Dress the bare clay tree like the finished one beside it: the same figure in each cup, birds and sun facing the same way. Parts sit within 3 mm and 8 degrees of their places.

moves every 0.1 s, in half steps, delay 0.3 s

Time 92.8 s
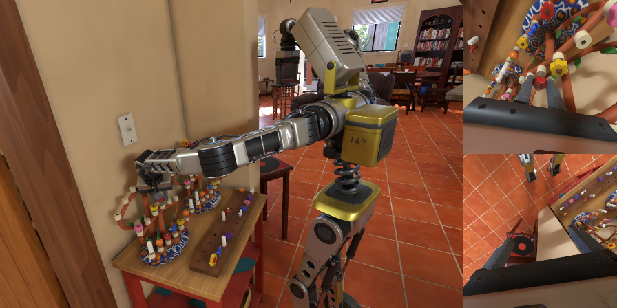C522 R561535536500600500428500430110e629498553 L428626450494591542401500485028e490560389

L500514500
L500506500500500500510
L500500500500500500506
L500496498
L501476490
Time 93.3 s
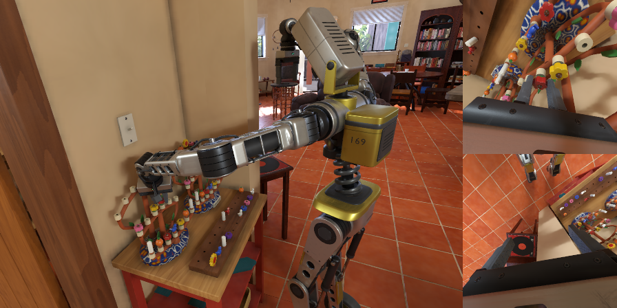C522 R561535536500600500428500430110e629498553 L428629450494591542401500485030e490561389

L508458479
L541470474498494500500
L575496478496488500497
L594522486494482499500
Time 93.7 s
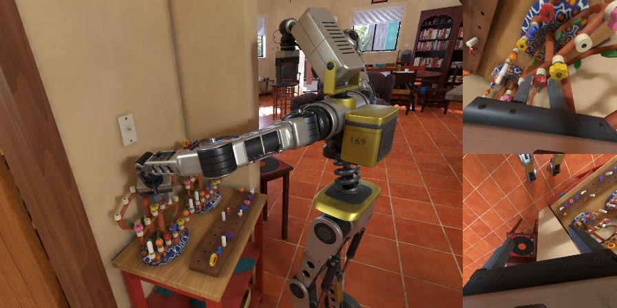C522 R561535536500600500428500430110e629498553 L429624448494591542401500484034e492559387

L599538493494478497500
L601546497492472495500
L601548497490468495500
L599550499490466495500
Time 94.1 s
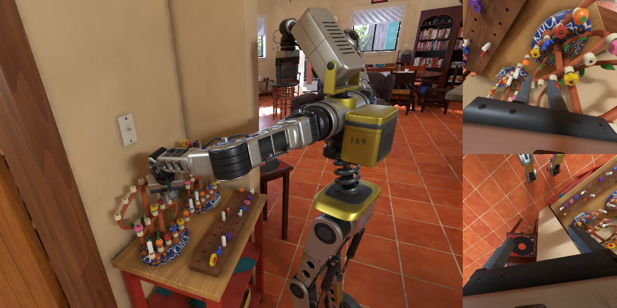C522 R561535536500600500428500430110e629498553 L444626445489592538403499474031e502556375

L599552499491466493500e509500491
L597554498491470493500
L593552500492476495500
L584552501494482495500
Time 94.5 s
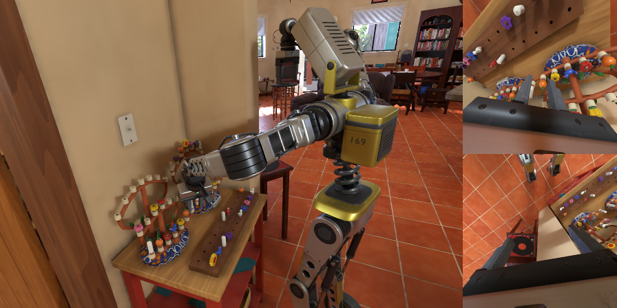C522 R561535536500600500428500430110e629498553 L466637444484595528412500453031e506554372

L568550501498486498500
L544546501498490498500
L522538500
L506522501
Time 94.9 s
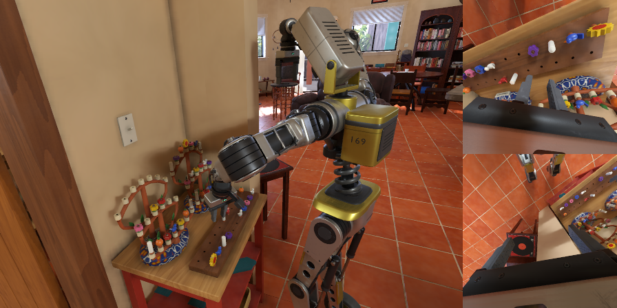C522 R561535536500600500428500430110e629497553 L486649444483596521422500438031e503555374

L502508498
hold
hold
L498530500
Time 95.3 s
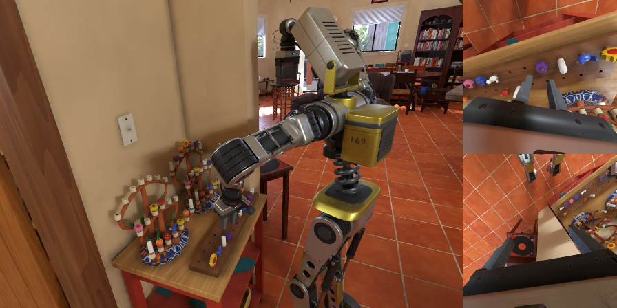C522 R561535536500600500428500430110e629497553 L489654444484597520423500436031e501557376

L500558500
L500558500500502500500
L500542500
L500528498
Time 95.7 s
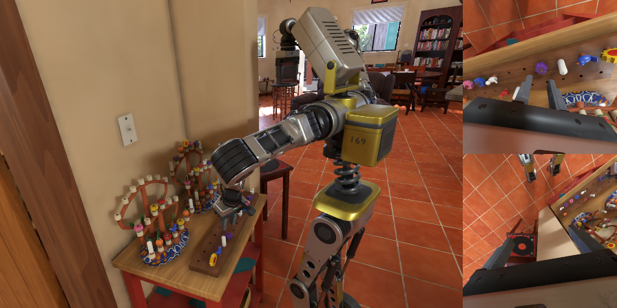C522 R561535536500600500428500430110e629497553 L489661444484597520423500436031e498560379

L500518500
L500510500
hold
hold
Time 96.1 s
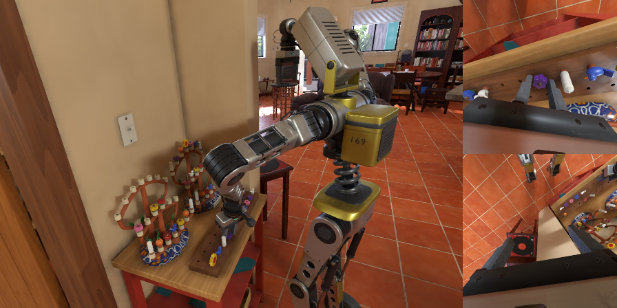C522 R561535536500600500428500430110e629497553 L489667444484597520422500437031e495563383

L500500500500500500491
hold
hold
hold
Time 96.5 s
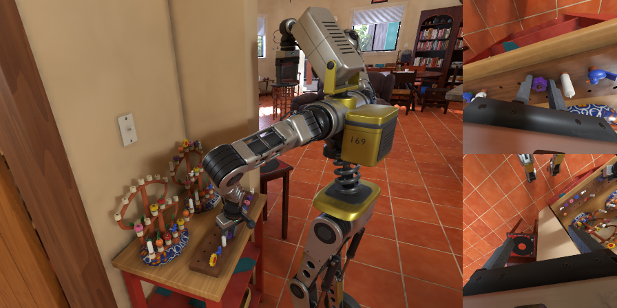C522 R561535536500600500428500430110e629497553 L489668444484597520422500437031e495563383

L500496500
L500476500
L498452502
L483436508
L464428518
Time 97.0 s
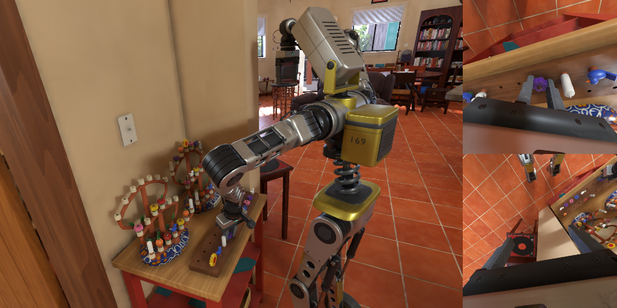C522 R561535536500600500428500430110e629497553 L489667444484597520422500437026e495562382

L445430528
L430438535
L421444538
L421446540
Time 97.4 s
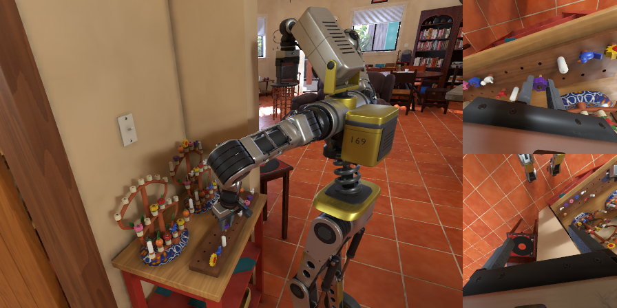C522 R561535536500600500428500430110e629497553 L484653447484597520422500437026e499558378

L419448540
L419448540
L419450540
L419452540
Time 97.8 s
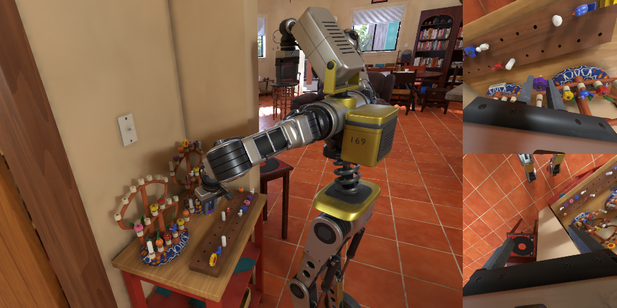C522 R561535536500600500428500430110e629497553 L467641455484597520422500437026e496559382

L419454540
L421458538e466500551
L432470533
L443482528
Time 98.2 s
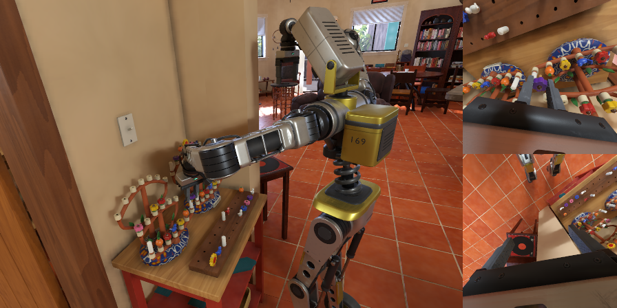C522 R561535536500600500428500430110e629497553 L448629464484597520422500437026e489561391

L466504516
L485518506
L498516500
L500506500
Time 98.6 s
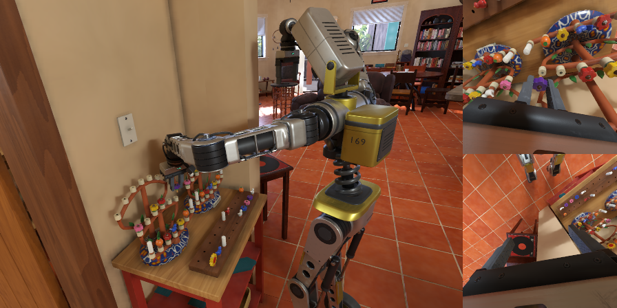C522 R561535536500600500428500430110e629498553 L436625470484597520422500437026e484561400

hold
hold
L500512500
L502524500
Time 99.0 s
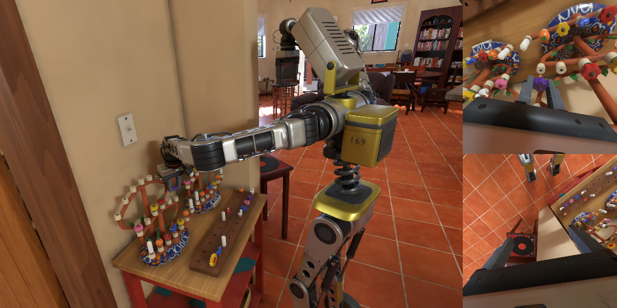C522 R561535536500600500428500430110e629498553 L436627470484597520422500437026e484561400

L502526498
L500520498
L500510500
hold
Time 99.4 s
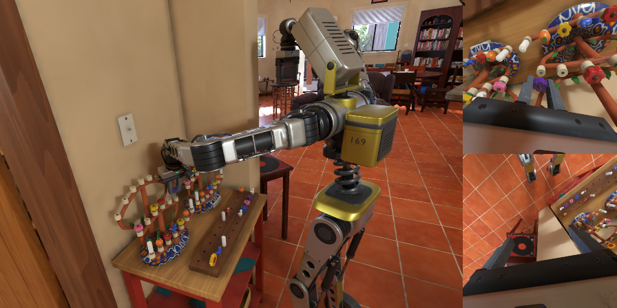C522 R561535536500600500428500430110e629498553 L436631470484597520422500437026e484562401

hold
L500508500
L500516500
L500514500
L500506500500500500510
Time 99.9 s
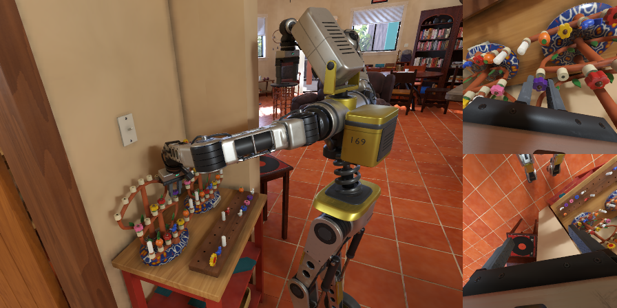C522 R561535536500600500428500430110e629498553 L436633470484597520422500437026e484563401

L500500500500500500505
hold
hold
L500496500
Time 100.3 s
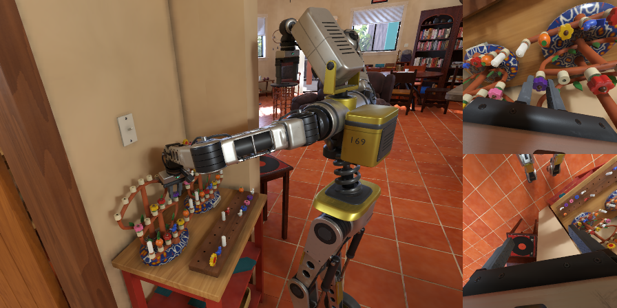C522 R561535536500600500428500430110e629498553 L436635470484597520422500437031e484563401

L500474500
L506452503500502500500
L542460507500512502500
L579486511500522504489
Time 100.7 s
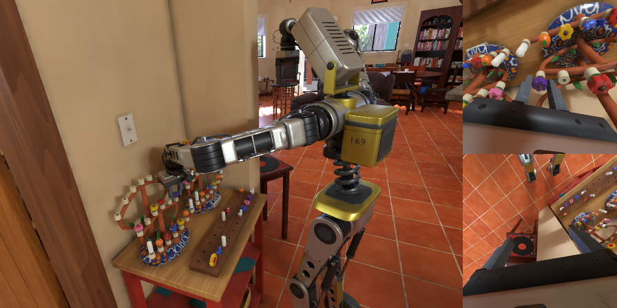C522 R561535536500600500428500430110e629498553 L436633470484597520422500437031e484563401

L597508513499530506500
L595520510499536506500
L584524507499538506500
L574524508501538506500
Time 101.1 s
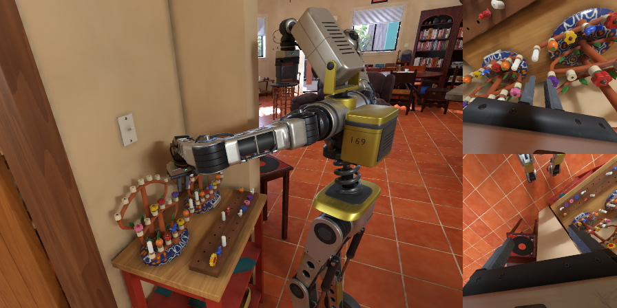C522 R561535536500600500428500430110e629498553 L450628472484596522414497449020e486561395

L568522507502538504500
L562522505502538504500
L562522505504538504500
L562522507503538506500
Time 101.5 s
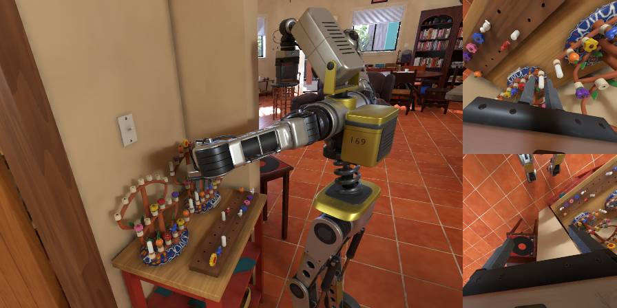C522 R561535536500600500428500430110e629498553 L466633474486595527403493475020e489562391

L564524505503538506500
L570526506504536504500
L578532504504536504500
L586538505504536504500e493508511
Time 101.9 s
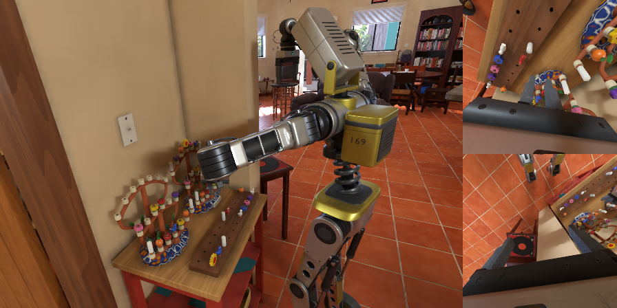C522 R561535536500600500428500430110e629498553 L480638475490594532401489503020e490563390

L584542505504530502500
L572542506504522502500
L548542501502514502500
L524538503500508500500
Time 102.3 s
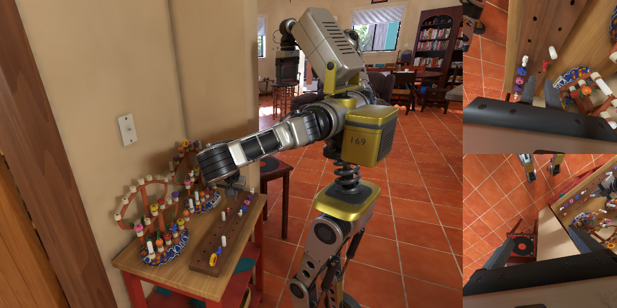C522 R561535536500600500428500430110e629498553 L497646476496593536405485528020e489565392

L506524501
hold
L498500500500500500500
hold
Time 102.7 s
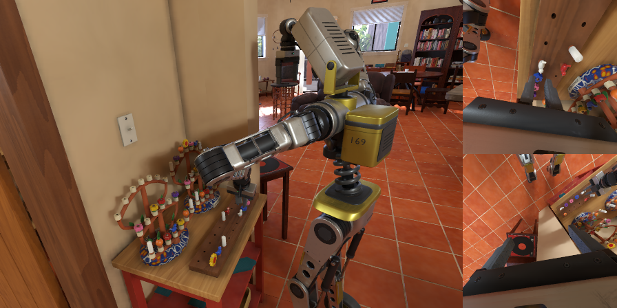C522 R561535536500600500428500430110e629498553 L504653477498593537407484534020e487569395

L498504500
L496530502
L492554503
L492556503
L494544501
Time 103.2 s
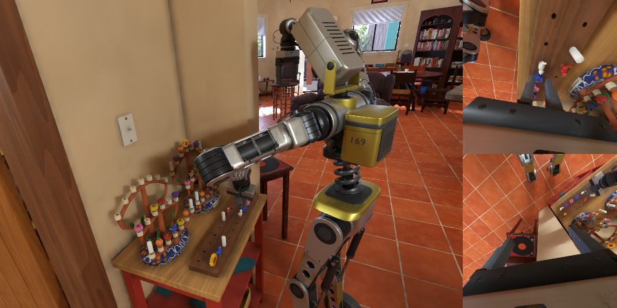C522 R561535536500600500428500430110e629498553 L504654477498593537407484534020e487570396

L496528502
L496516502
L498508500
L500504500
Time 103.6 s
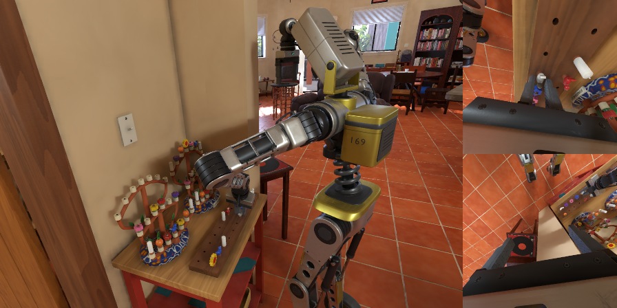C522 R561535536500600500428500430110e629498553 L502665477498593537407485534020e486574400

hold
hold
L500500500500500500491
hold
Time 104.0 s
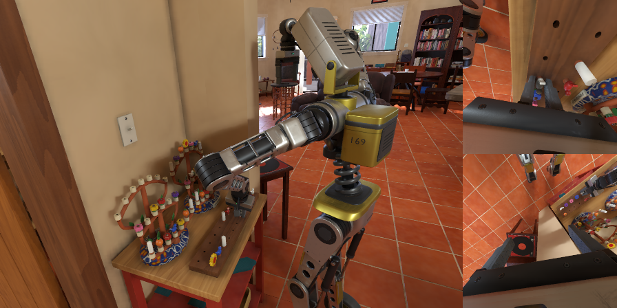C522 R561535536500600500428500430110e629498553 L502667477498593537407485534020e486575400

hold
hold
L500496500
L500472500
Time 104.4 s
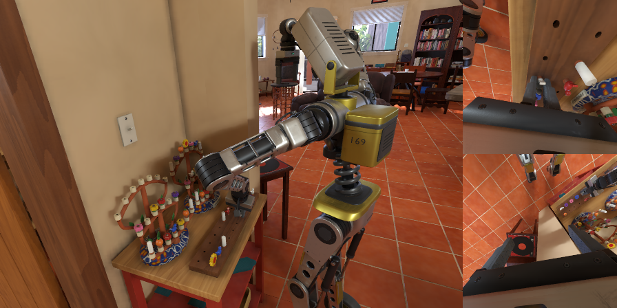C522 R561535536500600500428500430110e629498553 L502667477498593537407485534014e486575400

L496446500
L477428485
L457422469
L438426457
L427436450
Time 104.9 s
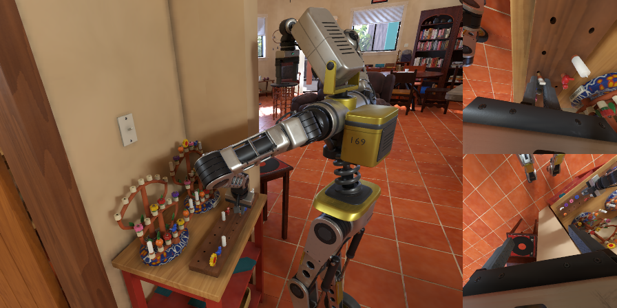C522 R561535536500600500428500430110e629498553 L501659477498593537407484534014e487569395

L419444447
L415448447
L413450446
L411454446500502500500
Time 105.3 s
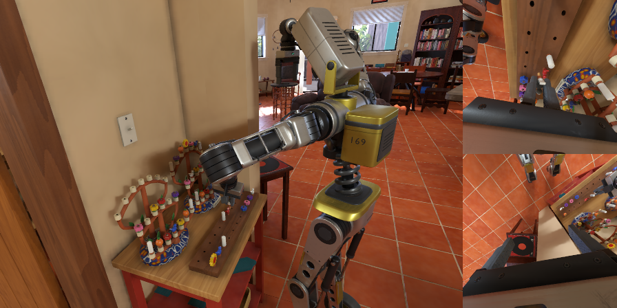C522 R561535536500600500428500430110e629498553 L485643466498593537407484534014e496560381

L411456448
L409458448
L407460448
L407464448
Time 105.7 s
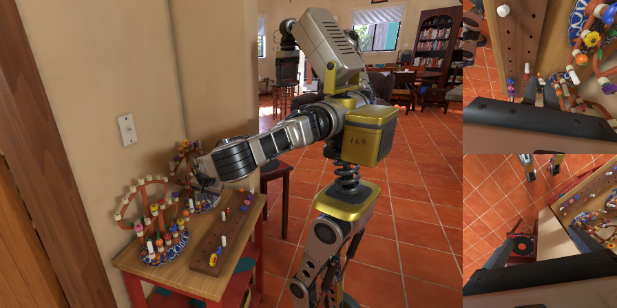C522 R561535536500600500428500430110e629498553 L468633456499593537408485535014e501556376

L407468448
L405470449
L405472449
L407478450
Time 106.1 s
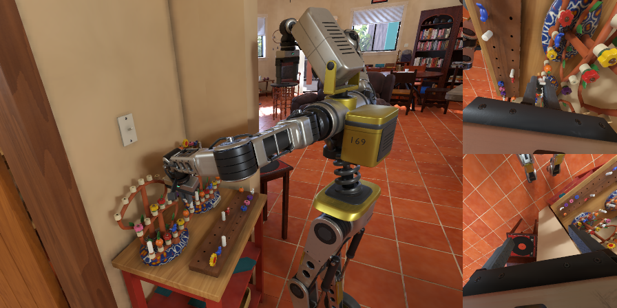C522 R561535536500600500428500430110e629498553 L448625444499593537408485535014e500556377

L414488455
L429498464
L454514479e476506532
L479524490e486502519
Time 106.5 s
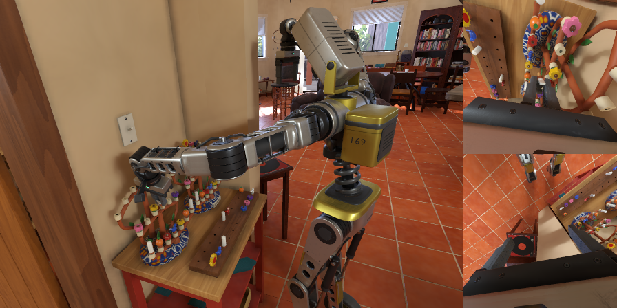C522 R561535536500600500428500430110e629498553 L428619434499593538408485535014e493559385

L492518495e493500507
hold
hold
hold
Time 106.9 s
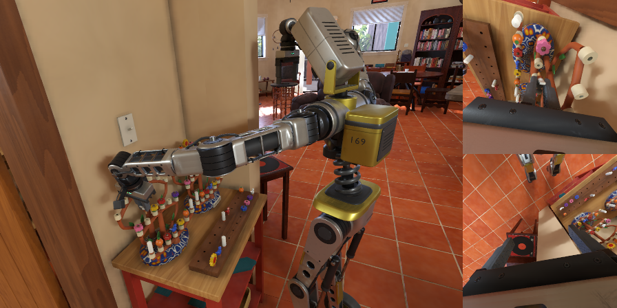C522 R561535536500600500428500430110e629498553 L420623430499593537408484535014e489560390

L500512498
L500524498
L500526500
L500520500
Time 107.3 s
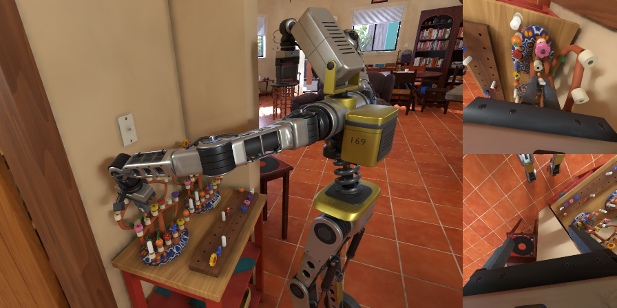C522 R561535536500600500428500430110e629498553 L420623430498593537408484535014e489560390

L500512500
hold
hold
hold
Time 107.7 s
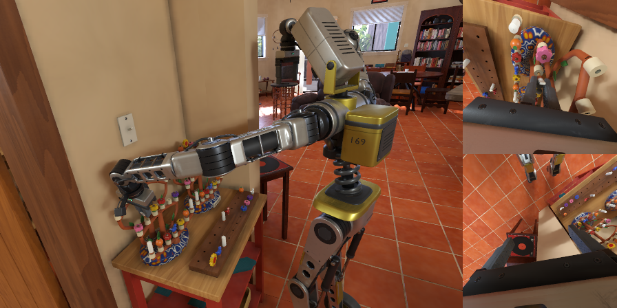C522 R561535536500600500428500430110e629498553 L420628429499593537408485535014e489561391

L500506500
L500514500
L498514500
L498506500500500500510
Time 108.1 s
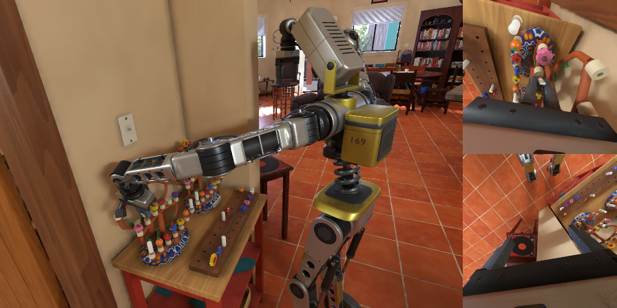C522 R561535536500600500428500430110e629498553 L420628429499593537408485535014e489561391

L500502500500500500506
hold
L500500500
L500494500
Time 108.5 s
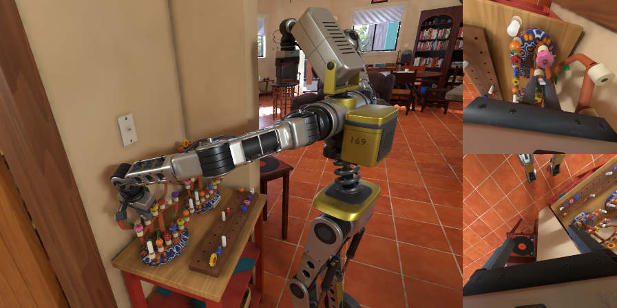C522 R561535536500600500428500430110e629498553 L420630429499593537408485535020e489561391

L502474498
L512454501
L534452522
L555466546500500498500
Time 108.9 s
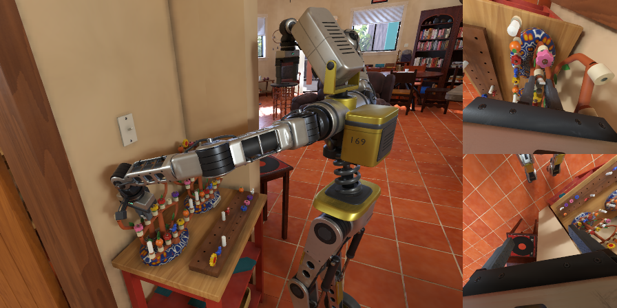C522 R561535536500600500428500430110e629498553 L420628429499593537408485535020e489561391

L569486566498500496500
L574502574498500496500
L576510577499500494500
L578514575499500494500
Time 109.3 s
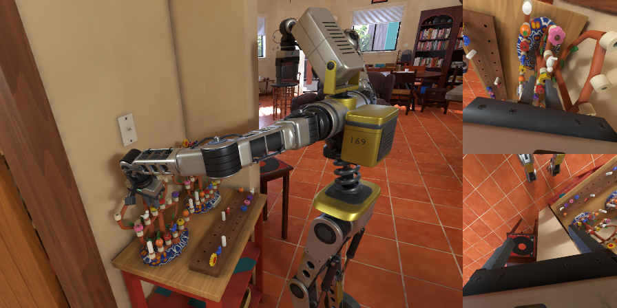C522 R561535536500600500428500430110e629498553 L431621438500593537407486535020e494558384

L578516577499500494500
L576518577497500492500
L576518577497500492500
L576520575497500490500
